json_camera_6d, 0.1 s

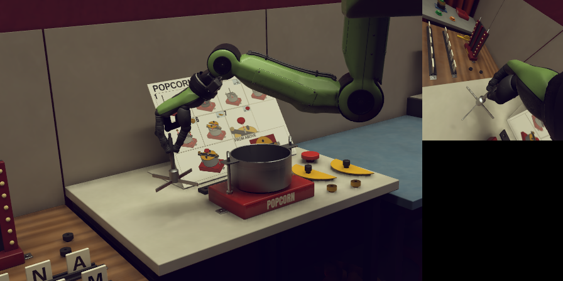R -86 14 1204, -5 95 30, -98 -11 19, 0, tips 15 38 124, 24 54 126, 6 49 124, -10 43 56. Base. Camera 528, -5 -96 -28
{"arm": {"position": [-0.086, 0.014, 1.204], "rotation": [-0.210, 0.287, -0.935, -0.977, -0.106, 0.187], "gripper": 0.000, "thumb": [0.015, 0.038, 0.124], "index": [0.024, 0.054, 0.126], "middle": [0.006, 0.049, 0.124], "ring": [-0.010, 0.043, 0.056]}, "base": [0.000, 0.000, 0.000]}

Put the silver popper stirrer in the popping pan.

{"arm": {"position": [-0.067, -0.036, 1.213], "rotation": [-0.291, 0.292, -0.911, -0.956, -0.120, 0.267], "gripper": 0.000, "thumb": [0.015, 0.049, 0.120], "index": [0.022, 0.046, 0.122], "middle": [0.006, 0.048, 0.124], "ring": [-0.010, 0.043, 0.056]}, "base": [0.000, 0.000, 0.000]}
